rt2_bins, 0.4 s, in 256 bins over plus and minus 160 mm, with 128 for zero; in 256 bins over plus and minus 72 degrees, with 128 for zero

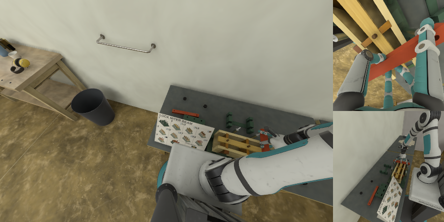R 332 -345 232, -1 1 -100, -2 -100 -1, 28, tips 0 -23 145, 100 -33 140, 13 18 145, -13 18 145, -89 -29 145. Base. Camera 5 204 950, 48 15 -86, 29 -96 0

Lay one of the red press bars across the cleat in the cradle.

0 128 128 121 128 128 128 233 128 128 128 128 128 128 129 128 129 127 128 128 128 128 128 128 128 128
